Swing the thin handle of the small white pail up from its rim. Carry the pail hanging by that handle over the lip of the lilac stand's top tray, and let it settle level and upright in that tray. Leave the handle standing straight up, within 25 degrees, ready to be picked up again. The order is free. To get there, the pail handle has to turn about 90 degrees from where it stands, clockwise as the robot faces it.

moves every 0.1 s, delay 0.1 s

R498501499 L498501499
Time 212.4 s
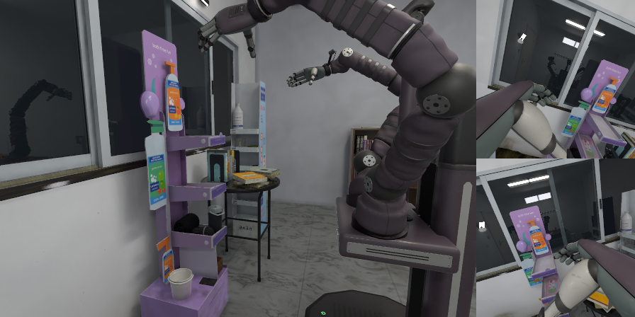C508 R579448578431558456435478573114t515476637i521609641m504609641r487610636l472611618e694474537 L496448433486549586598521504114t515524637i521391641m504391641r487390636l472389618e599486370

R498502499 L498503499
R498505499e503507500 L498506499e503504500
R498510499e503512500 L498511499e503509500
R498516499e502518500 L498516499e503515500
R498521499e502523500 L498522499e503521500
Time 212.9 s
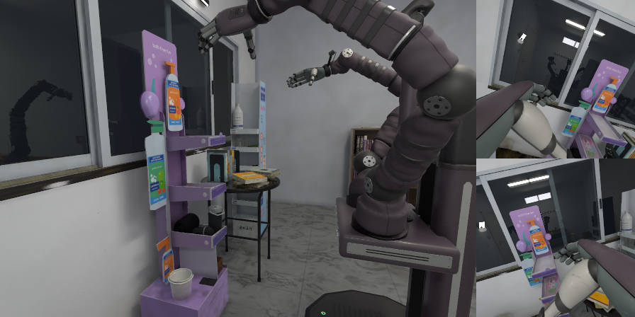C508 R579449578431558456435478573114t515476637i521609641m504609641r487610636l472611618e695475537 L496449433486550586598521504114t515524637i521391641m504391641r487390636l472389618e599487370

R498526499e503527500 L498527499e503525499
R499531499e505530499 L498532499e505528498
R499533499e505531499 L498534499e505529498
R499533499e505531499 L498534499e505529498
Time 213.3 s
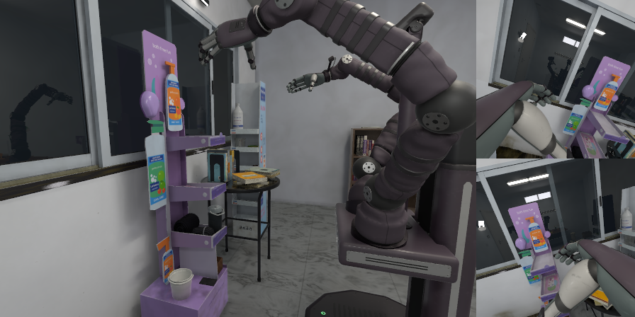C508 R579457578431558456435478573114t515476637i521609641m504609641r487610636l472611618e695482537 L496457433486550586598521504114t515524637i521391641m504391641r487390636l472389618e599495370

R498531500e503530500 L498531499e504528499
R498529500e503530500 L498529499e503527500
R498528499e503530500 L498529499e503527500
R498527499e502530501 L498528499e502527500
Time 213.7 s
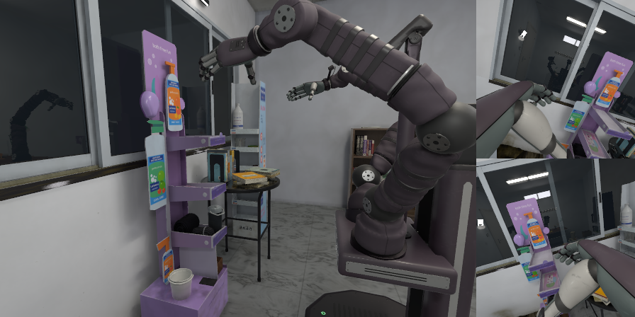C508 R579468578431558456435478573114t515476637i521609641m504609641r487610636l472611618e695492537 L496467433486550586598521504114t515524637i521391641m504391641r487390636l472389618e600504369

R498527499e502530500 L498528499e502527500
R498527499e502529500 L498527499e502527500
R498528499e503529500 L498529499e503527500
R498528499e503529500 L498528499e503527500
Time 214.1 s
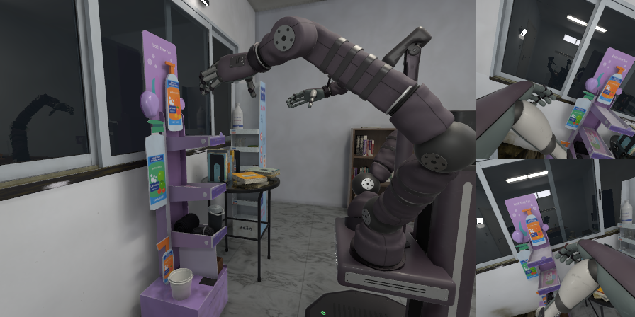C508 R579476578431558456435478573114t515476637i521609641m504609641r487610636l472611618e695501537 L496476433486550586598521504114t515524637i521391641m504391641r487390636l472389618e600513369

R499527499e503529500 L498528499e503527500
R499528499e503529500 L498528500e503527500
R499527499e502529500 L498528500e503526500
R498528499e503529500 L498529500e503527500
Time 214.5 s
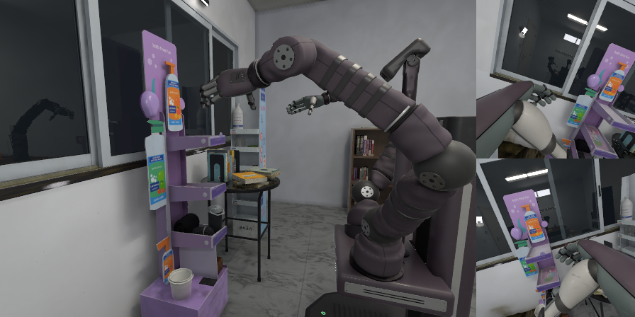C508 R579485578431558456435478573114t515476637i521609641m504609641r487610636l472611618e695510537 L496485433486550586598521504114t515524637i521391641m504391641r487390636l472389618e600522369

R498527499e502529501 L498528499e503526500
R498527499e502529500 L498528499e503527500
R498527500e502529500 L498528499e502527500
R499528500e502529500 L498529499e503527500
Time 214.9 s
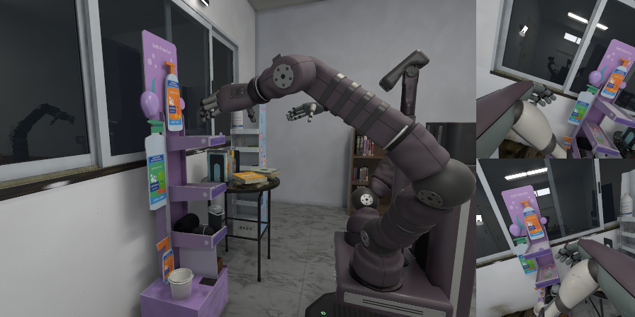C508 R579494578431558456435478573114t515476637i521609641m504609641r487610636l472611618e695519537 L496494433486550586598521504114t515524637i521391641m504391641r487390636l472389618e600531369

R499527500e502529500 L498528499e502527500
R499528499e503530500 L499529499e503527500
R498528499e502530500 L499529499e503527500
R498528499e502530500 L499529499e503527500
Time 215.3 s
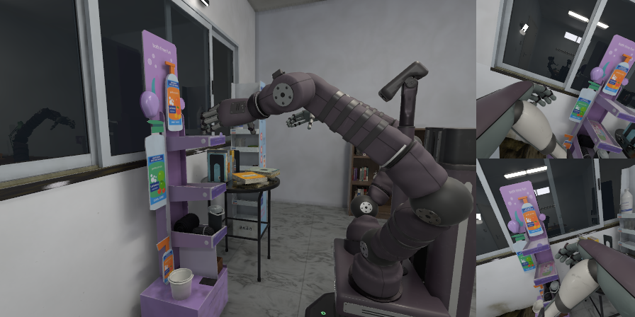C508 R579503578431558456435478573114t515476637i521609641m504609641r487610636l472611618e695527537 L496503433486550586598521504114t515524637i521391641m504391641r487390636l472389618e600540369

R498527499e502529500 L498528499e502527501
R499524499e501528501 L498525500e500526502
R499520499e500526501 L498520500e499523503
R499515499e500520501 L498515499e500517502
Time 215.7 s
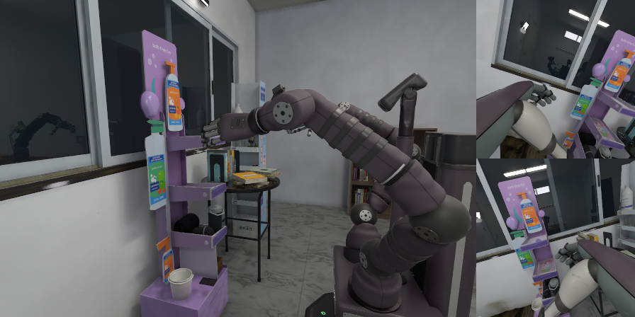C508 R579512578431558456435478573114t515476637i521609641m504609641r487610636l472611618e695537537 L496512433486550586598521504114t515524637i521391641m504391641r487390636l472389618e600549370

L498509499
hold
hold
hold
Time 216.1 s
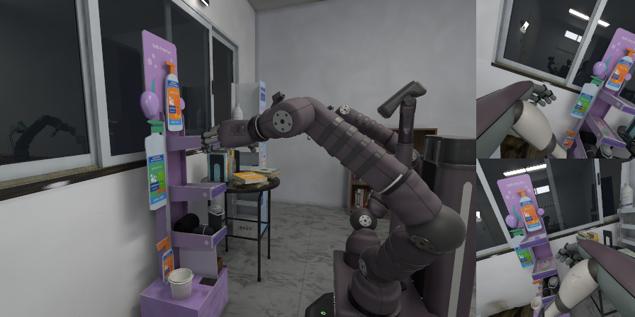C508 R579515578431558456435478573114t515476637i521609641m504609641r487610636l472611618e694541537 L496515433486550586598521504114t515524637i521391641m504391641r487390636l472389618e599553370

L497502507497499502500t500492502i500509500m500509500r500509500l501506503
L494501516493497505500t500489502i500512500m500512500r500512500l501510503
L490499529488496510500t500489502i500512500m500512500r500512500l500510502
L486499538484495513500t500487500i500512500m500512500r500512500l500512500
L481501545482495514500t500488500i500512500m500512500r500512500l500510499
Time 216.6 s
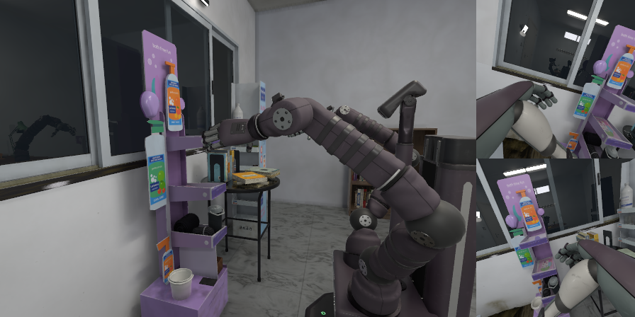C508 R579515578431558456435478573114t515476637i521609641m504609641r487610636l472611618e695541537 L495515437481554582597525505097t515514640i521402641m504402640r487401636l473399622e600551373

L478507550481496515500t500489500i500512500m500512500r500512500l500511499
L473513553480497515500t500488500i500512500m500512500r500512500l500511500e498475532
L470519556480499515500t500488500i500512500m500512500r500512500l500512500e495476535
L467526556480500514500t500489500i500512500m500512500r500512500l500513500e493476539
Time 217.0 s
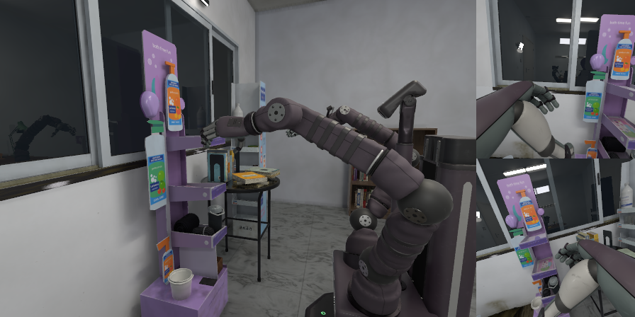C508 R579515578431558456435478573114t515476637i521609641m504609641r487610636l472611618e695541537 L488517451468566568591542502069t515500640i521417641m504416641r488416636l473413620e600542382

L465533556481501513500t500492500i500512500m500512500r500512500l500512500e492476543
L464538554482502513500i500505500m500505500r500505500l500505500
L463542552483503512500t500496500i500504500m500505500r500504500l500504500
L463546548484504511500t500502500i500501500m500501500l500502500
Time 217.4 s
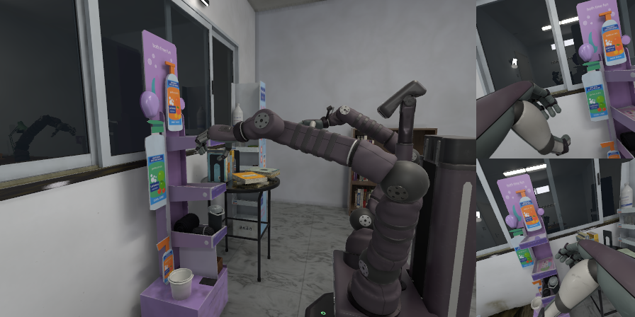C508 R579515578431558456435478573114t515476637i521609641m504609641r487610636l472611618e695541537 L477526469458574552583555491043t515488640i521431641m504431641r488430636l473427621e597534396

L463549545485504510500t500497499i500507498m500504499r500502500
L464552542486505509500t500499500i500501500m500501500
L464553540487506508500t500491499i500504499m500503499
L465555538488507507500t501481497i499507498m500504499
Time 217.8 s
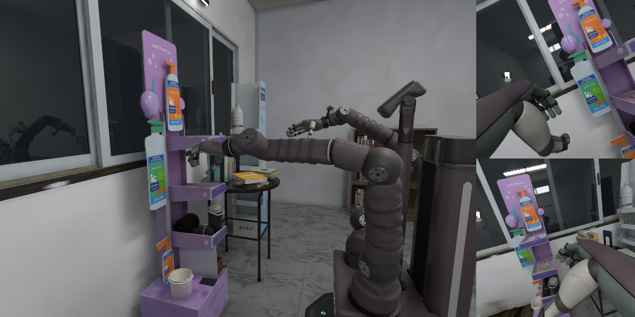C508 R579515578431558456435478573114t515476637i521609641m504609641r487610636l472611618e695541537 L465542484451577541576561476037t515486639i521435640m504433640r488432636l473429621e593528414

L465558535489507507500t500499500i500498500m500499500
L467560533490507506500
L468561531490507506500
L470562529491507506500i500498501
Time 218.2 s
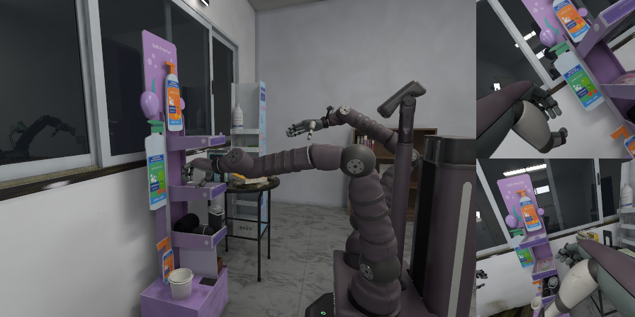C508 R579515578431558456435478573114t515476637i521609641m504609641r487610636l472611618e695541537 L455560496448578534568562462031t515480639i521435640m504434640r488432636l473429621e585528431

L472564527492507506500
L474567525493508506500
L476568525494508505500
L478569522495508505500
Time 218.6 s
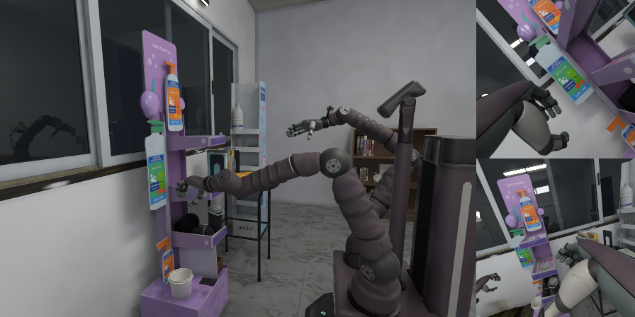C508 R579515578431558456435478573114t515476637i521609641m504609641r487610636l472611618e695541537 L446581506445578531560562450036t515483639i521432641m504433640r488432636l473429621e575533448

L480570521495508505500
L482571519496508505500
L484573518497508505500
L485573517498508505500
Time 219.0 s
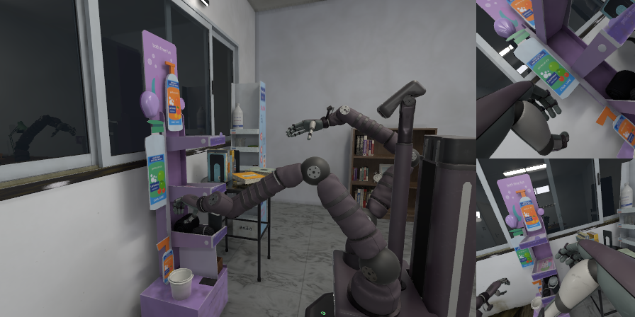C508 R579515578431558456435478573114t515476637i521609641m504609641r487610636l472611618e695541537 L439603513444577531552562441036t515483639i521433641m504433640r488432636l473429621e564542460

L488574515498508505500
L490575513499508505500e470544526
L492575511500508505500e471547523
L495576510501507505500e472550521
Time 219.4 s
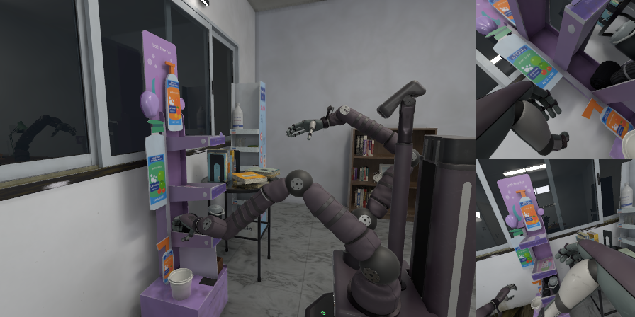C508 R579515578431558456435478573114t515476637i521609641m504609641r487610636l472611618e695541537 L435626519443574535543563435036t515483639i521433641m504433640r488432636l473429621e553556469

L497576509502507505500e473552517
L500577507504506505500e475554514
L503577506505506506500e476556511
L506576503506505506500e478558508
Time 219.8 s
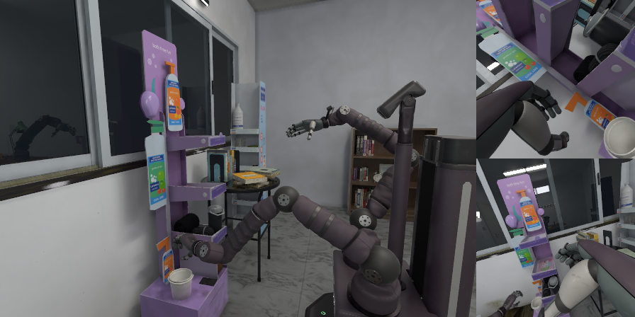C508 R579515578431558456435478573114t515476637i521609641m504609641r487610636l472611618e695541537 L434650522442570540534566433036t515483639i521433641m504433640r488432636l473429621e543573475

L508574502506504507500
L509567500507502506500
L510557499507502506500
L508543498
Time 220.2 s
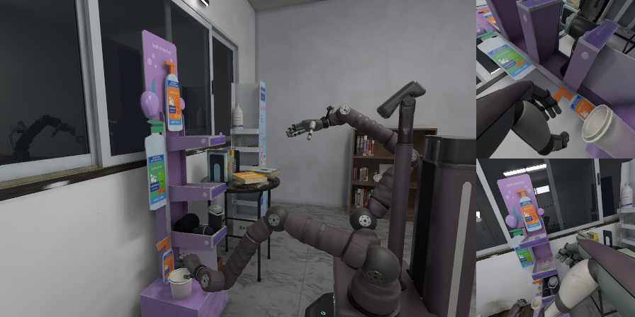C508 R579515578431558456435478573114t515476637i521609641m504609641r487610636l472611618e695541537 L436674524439563548525573436036t515483639i521433641m504433640r488432636l473429621e536593477

L506531499504501503500
L503518499
L501510500
hold
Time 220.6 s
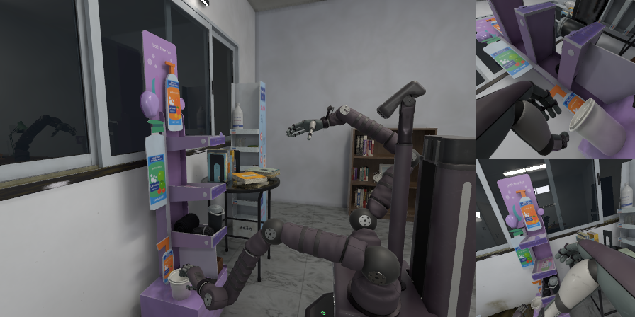C508 R579515578431558456435478573114t515476637i521609641m504609641r487610636l472611618e695541537 L438685523437558552521577440036t515483639i521433641m504433640r488432636l473429621e534603476

hold
hold
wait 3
L498502500
hold
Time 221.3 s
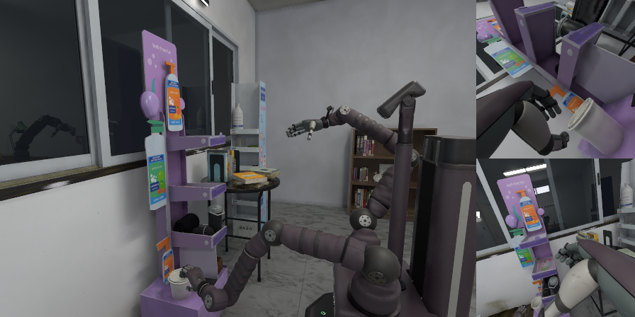C508 R579515578431558456435478573114t515476637i521609641m504609641r487610636l472611618e695541537 L438686523437558552521577440036t515483639i521433641m504433640r488432636l473429621e533604476

hold
L499502499
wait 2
L496504503
L493507507
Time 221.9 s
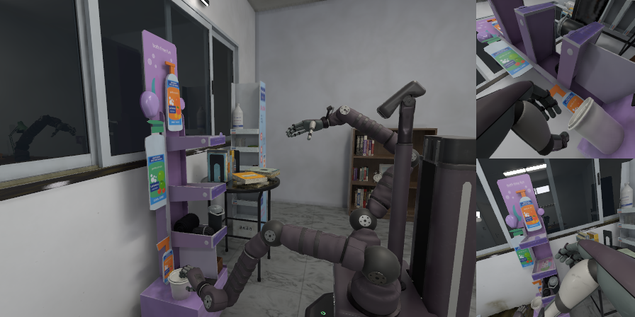C508 R579515578431558456435478573114t515476637i521609641m504609641r487610636l472611618e695541537 L438686523437558552521577440036t515483639i521433641m504433640r488432636l473429621e533605476

L488511512
L485514515
L482517518
L480518520
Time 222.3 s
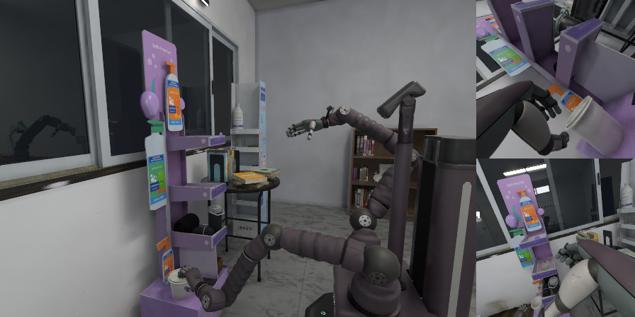C508 R579515578431558456435478573114t515476637i521609641m504609641r487610636l472611618e695541537 L435689526437558552521577440036t515483639i521433641m504433640r488432636l473429621e533609476

L481517518
L483515517500499501500
L486510516
L488504518t500499500r500502500l500502500
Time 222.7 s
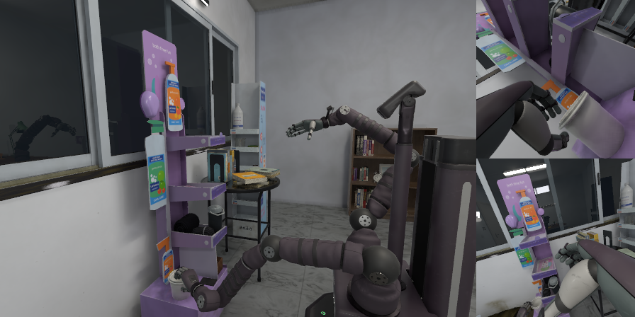C508 R579515578431558456435478573114t515476637i521609641m504609641r487610636l472611618e695541537 L429694532437558552521577440036t515483639i521433641m504433640r488432636l473429621e533621475

L492496513t500495499i500503499m500501500
L495489506t500497500i500504500m500503500r500503500l500503500
L498485501t500496500i500502500m500501500
L499482499i500503500m500504500r500503500l500503500
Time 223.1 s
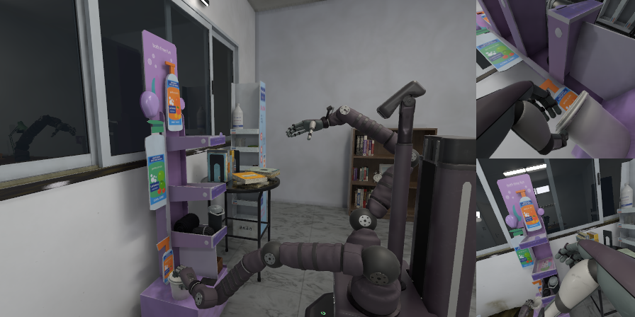C508 R579515578431558456435478573114t515476637i521609641m504609641r487610636l472611618e695541537 L426693537436557551521577440031t515480639i521435640m504434640r488434636l473431621e533625475

L500483501499501500500t500498500i500501500m500501500
L499485504498502500500t500493499i500504499m500502500r500504500l500504500
L498488509496503500500t499500500i501500500
L496491512496503500500t500496500i500502500m500501500r500503500l500504500
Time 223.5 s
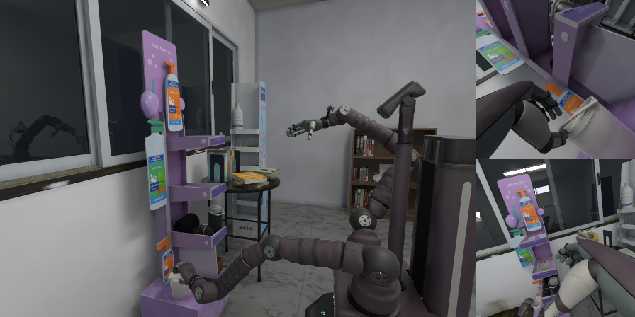C508 R579515578431558456435478573114t515476637i521609641m504609641r487610636l472611618e695541537 L426687537436557551520577439026t515478639i521437640m504436640r488437636l473434621e533619476

L495493515495503500500t500500501i500503501m500504501r500502500
L494495517496503500500t500497500m500504500r500503500l500503500
L494496517495503500500t500498500i500504500m500505500
L495496516495503500500t500497499i500502499m500501499r500505500l500504500
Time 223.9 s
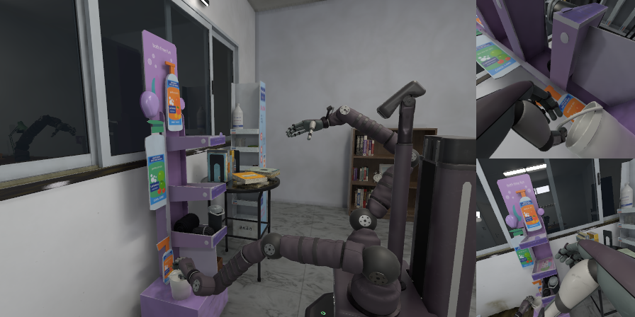C508 R579515578431558456435478573114t515476637i521609641m504609641r487610636l472611618e695541537 L425684542438560550518574435020t515475640i521441641m504439641r488441636l473438621e534618477

L496496515495503500500t501492498i500504498m500501499l500504500
L497495514495503501500t500497500i500505500m500505500r500505500l500505500
L497496515496503501500i500503501m500504501r500505500l500505500
L497495515495503501500t499500502i500502501m500504501r500505500l500505500
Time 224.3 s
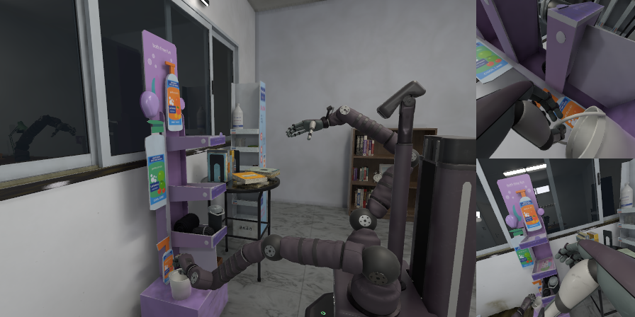C508 R579515578431558456435478573114t515476637i521609641m504609641r487610636l472611618e695541537 L424683547440563549516570430011t516469638i521445639m504442640r488446636l473443621e534620478

L498493516496503500500t500498501i500504500m500505500r500505500l500505500
L498489514496503500500t500496500i500505500m500505500r500505500l500505500
L497483506t500498500i500505500m500505500
L496477497t500500499i500505500m500505500
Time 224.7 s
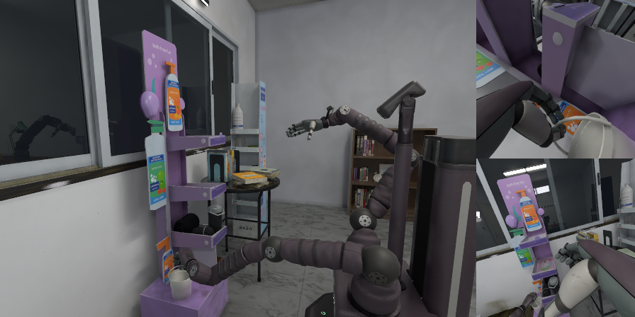C508 R579515578431558456435478573114t515476637i521609641m504609641r487610636l472611618e695541537 L423680552441565548513566426005t515469640i521449641m504449641r487452636l473449621e535622478

L495472490499501500500t500496499i500501499m500501499r500502500l500502500e499469503
L495471487t500490497i499503498m500501498
L494472487t501485496i499505497m500501498
L494476487t501486496
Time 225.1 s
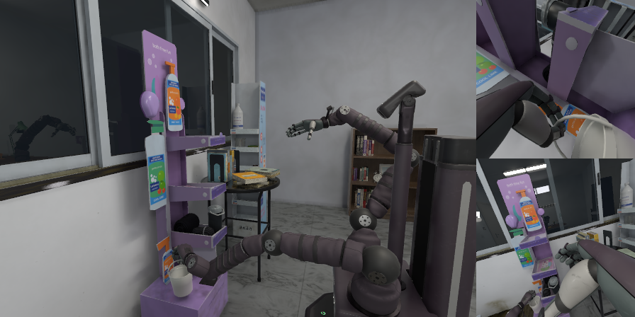C508 R579515578431558456435478573114t515476637i521609641m504609641r487610636l472611618e695541537 L422672550441565548512565425000t516465639i521453640m504452640r487455636l473452621e534614479

L494482487t501495499i500503499m500500501l500501500
L495488487t500499500i500502500r500501500
L496493491t501495498i500504498m500501500
Lt501492497i499506497m500502499
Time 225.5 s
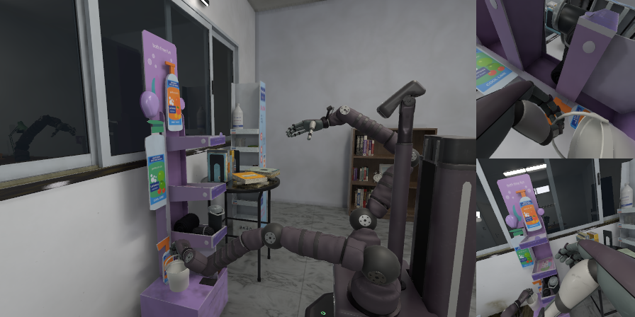C508 R579515578431558456435478573114t515476637i521609641m504609641r487610636l472611618e695541537 L421665546441565548512565425000t515462639i521452640m504452640r487456636l473453621e534607477

Lt501490497i499506497
L499501499t501489496i499507497m500502499
Lt501492497i499506497m500501499
Lt501494498i499505498m500501500r500501500l500501500
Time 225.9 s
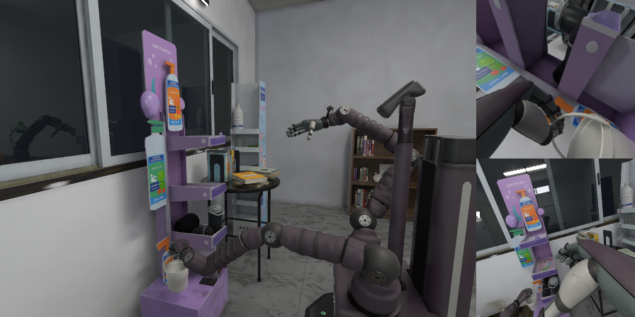C508 R579515578431558456435478573114t515476637i521609641m504609641r487610636l472611618e695541537 L420664545441566548512565425000t515461638i521453640m504453639r487456636l473453621e534607477

L499500500t501498499i500503499m500500501
R498498500 L499498500t501496499i500504499m500501500
R498494500e501495502 L499495500t501497500i500504499m500501500e502491503
R498489499e501490502 L499491500e502486503
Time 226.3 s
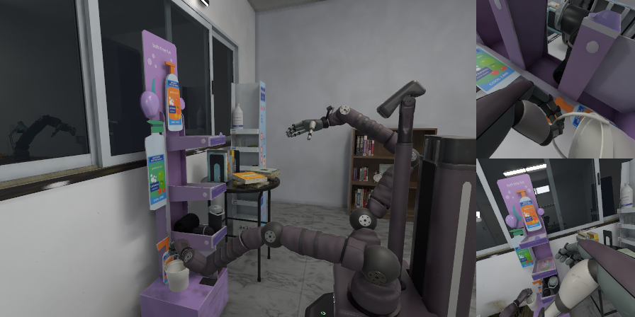C508 R579515578431558456435478573114t515476637i521609641m504609641r487610636l472611618e695541537 L420663545441566548512565425000t515462638i521452640m504453640r487457636l473454621e534606477

R499485499e502485501 L499486500t501496499e502481503
R499481499e502481501 L499482500t501494498i499504498r500501500l500501500e501477502
R499477499e502477501 L499478500t501493498i499505498e501473502
R499473499e501474501 L499474500t501495498e501469502
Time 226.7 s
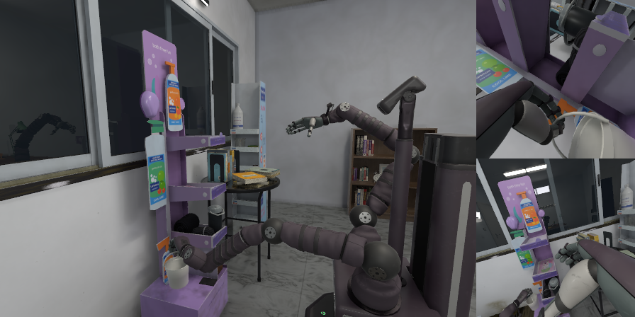C508 R579511578431558456435478573114t515476637i521609641m504609641r487610636l472611618e695537537 L420659545441566548512565425000t515462639i521453641m504454640r487457636l473455621e534602477

R499470499e500473501 L499471500t501493498m500501499e502466502
R499468499e499472502 L499468500t501492497i499506497m500502499e502464502
R498468499e499472502 L499469500t501490497i499507497e502465502
R498469499e500472502 L499470500e502466502
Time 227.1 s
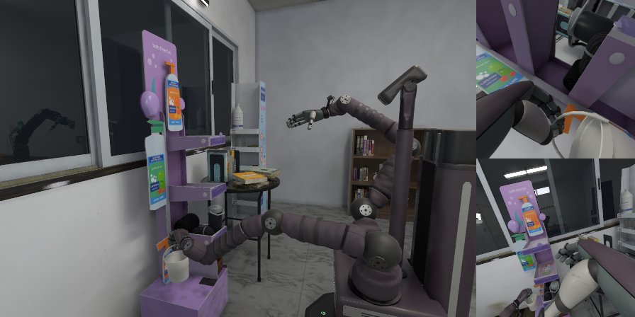C508 R579501578431558456435478573114t515476637i521609641m504609641r487610636l472611618e694528537 L420649545441566548512565425000t515462639i521453641m504454640r487458636l473455621e534592477

R498472499e501473501 L499473500t502489496e502468502
R498473500e502474501 L499474500t502489496i499508496m500502499e502468502
R499473499e502474501 L499474500t502488496e501469502
R499474499e502474501 L499475499i499509496m500503499e501470502
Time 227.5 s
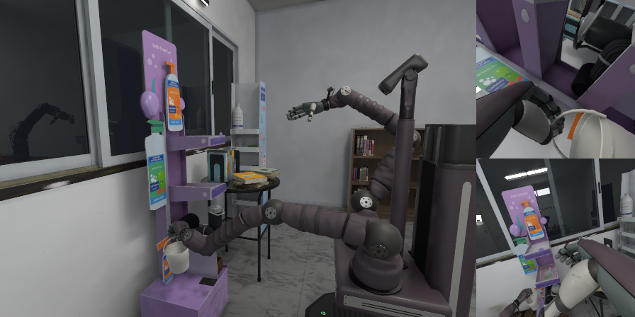C508 R579491578431558456435478573114t515476637i521609641m504609641r487610636l472611618e694518537 L420639545441566548512565425000t515461638i521453641m504454640r487458636l473455621e534583477

R499473499e502474501 L499474499e501469502
R498473499e501474501 L499473499e502468502
R498473499e501474502 L499474500t502488496e502469502
R498474499e502474501 L499474500e502470502
